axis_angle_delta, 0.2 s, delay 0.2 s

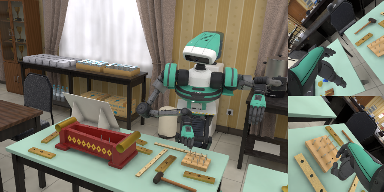R 411 -24 74, 5 2 -100, 98 18 5, 7, tips 17 31 106, 18 63 108, 6 44 74, -10 40 66, -22 39 59. L 437 301 320, 0 0 -100, -97 24 0, 96, tips 15 12 123, 21 -106 124, 4 -106 125, -13 -107 122, -28 -104 102. Base. Camera 1902 -36 867, -94 -18 -30, -20 98 4

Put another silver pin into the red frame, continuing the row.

right position: -0.3 0.6 -3.0; rotation: 0.86 0.50 -0.05 0.6; gripper: 0.7; thumb: 0.0 -0.1 0.0; index: 0.0 0.0 0.0; middle: 0.0 0.0 0.0; ring: 0.0 0.0 -0.1; little: 0.0 0.0 0.0
left position: 0.0 0.0 0.0
base: 0.0 0.0 0.0
